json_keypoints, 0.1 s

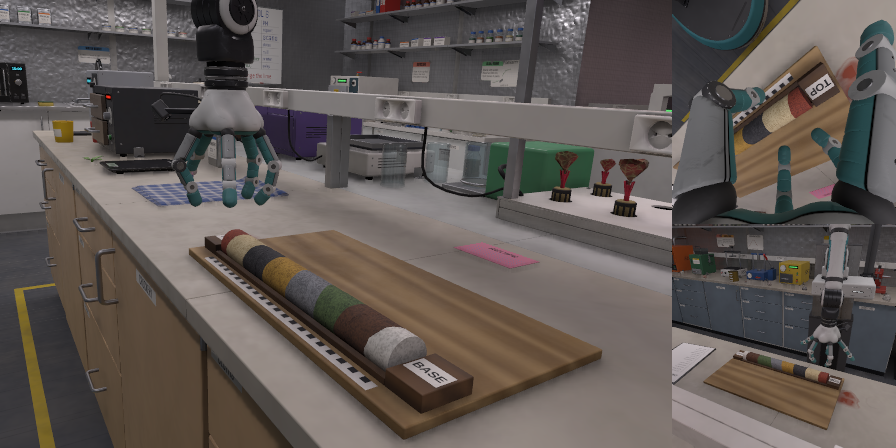R 547 17 115, 0 -3 -100, 97 -23 1, 77, tips 0 -48 146, 107 -35 134, 27 37 146, -26 37 146, -113 -37 129. Camera 138 -648 275, 66 70 -25, 73 -68 4
{"arm": {"points": [547.0, 20.6, 235.3, 500.2, 28.2, 115.0, 594.3, 6.3, 115.8], "thumb": [0.0, -47.8, 146.4], "index": [106.9, -34.8, 134.4], "middle": [26.7, 37.1, 146.4], "ring": [-26.2, 37.0, 146.0], "little": [-113.4, -36.6, 128.7]}}

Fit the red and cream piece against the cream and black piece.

{"arm": {"points": [504.2, 17.8, 263.8, 450.4, 28.7, 143.7, 557.6, 3.7, 143.9], "thumb": [0.0, -53.7, 146.5], "index": [112.3, -36.0, 130.2], "middle": [31.3, 43.0, 146.3], "ring": [-31.0, 43.0, 146.6], "little": [-113.0, -37.0, 129.4]}}
